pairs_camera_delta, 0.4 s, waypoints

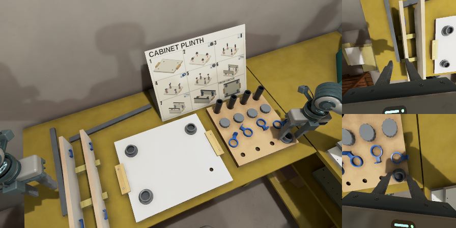R 482 87 850, 1 54 84, 100 -4 1, 58. L -385 225 630, 1 54 84, 93 -32 19, 44. Base. Camera 817, -1 -54 -84

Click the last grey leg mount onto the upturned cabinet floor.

R: position x=+0 y=+5 z=+8 rotation rx=-0.3 ry=+0.0 rz=+0.0 | L: position x=-1 y=+0 z=+0 rotation rx=-0.2 ry=+0.2 rz=-0.1 | base forward=+0 left=+0 turn_left=+0.0
